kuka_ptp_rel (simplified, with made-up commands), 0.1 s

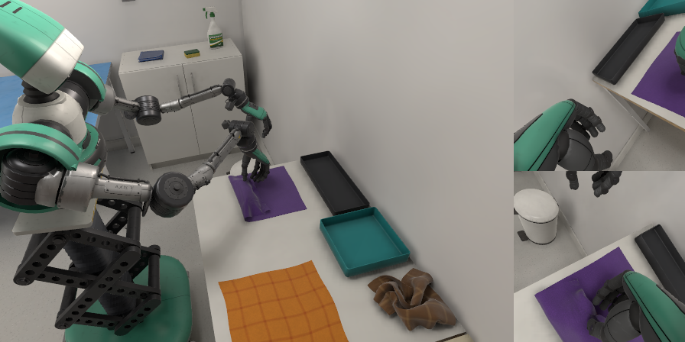R joints 67 3 -63 62 45 -81 25, 553 51 48, -34 -16 -93, 84 39 -37, 22, tips 15 28 124, 21 65 126, 4 65 126, -12 66 122, -28 68 109. L joints 47 32 -23 79 44 -70 -6, 638 256 89, -1 0 -100, -94 34 1, 30, tips 15 -25 124, 21 -69 125, 4 -69 125, -12 -69 121, -28 -72 109. Torso joints 237. Base. Camera 403 -846 802, 15 77 -63, 97 -24 -5

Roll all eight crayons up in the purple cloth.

R: PTP_REL {A1 -0.12, A2 -0.12, A3 -0.07, A4 -0.39, A5 -0.08, A6 0.34, A7 -0.14}
R: GRIP(21.9)
